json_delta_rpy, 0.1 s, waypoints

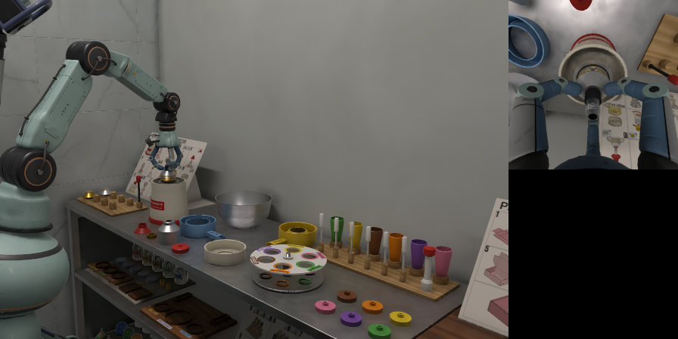R 486 73 188, 0 0 -100, 34 94 0, 35, tips 0 -26 132, 22 12 133, -22 13 133. Base. Camera -517 -1433 567, 68 71 -20, 72 -69 1

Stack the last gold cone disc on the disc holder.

{"arm": {"position": {"x": 0.0, "y": 0.0, "z": 4.0}, "rotation": {"roll": 0.0, "pitch": -0.3, "yaw": -0.1}, "grip": 0.24, "thumb": {"thumb_x": 0.0, "thumb_y": 0.1, "thumb_z": 0.0}, "index": {"index_x": -0.1, "index_y": -0.2, "index_z": -0.8}, "middle": {"middle_x": -0.3, "middle_y": 0.1, "middle_z": 0.1}}, "base": {"forward": 0.2, "left": -0.3, "turn_left": 0.0}}
